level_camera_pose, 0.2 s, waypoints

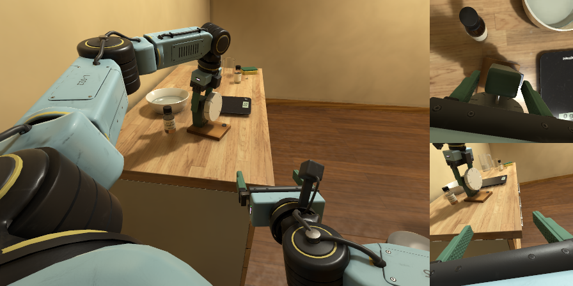R 113 311 322, -2 26 96, 100 -1 2, 110. L -47 298 668, -22 97 12, 45 -1 89, 76. Camera 399, 0 57 82, 100 0 0
R528578331498526596600499502110 L488574417478597512545499589076

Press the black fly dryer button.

R528578331498527596600499502110 L488571417478597512545499589076
